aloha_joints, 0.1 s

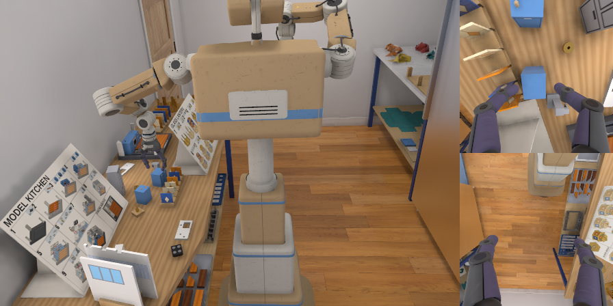R joints 115 10 -101 89 -84 25 79, 392 -120 398, 0 0 -100, 0 100 0, 126, tips 0 -74 146, 0 74 147. L joints -35 69 3 110 -64 -28 -10, 160 488 95, 0 0 -100, 28 96 0, 60, tips 0 38 146, 0 -38 146. Torso joints 752. Base. Camera -1262 -23 959, 87 10 -49, 8 -99 -7
[-0.606, 1.207, 0.056, 1.925, -1.111, -0.481, -0.170, 0.48, 0.000, 0.038, 0.146, 0.000, -0.038, 0.146, 2.015, 0.169, -1.765, 1.560, -1.463, 0.438, 1.373, 1.00, 0.000, -0.074, 0.146, 0.000, 0.074, 0.147, 0.752, 0.000, 0.000, 0.000]

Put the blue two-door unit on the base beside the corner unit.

[-0.581, 1.197, 0.032, 1.931, -1.119, -0.495, -0.159, 0.48, 0.000, 0.039, 0.146, 0.000, -0.038, 0.146, 2.015, 0.169, -1.764, 1.561, -1.463, 0.438, 1.373, 1.00, 0.000, -0.074, 0.146, 0.000, 0.074, 0.147, 0.752, 0.000, 0.000, 0.000]
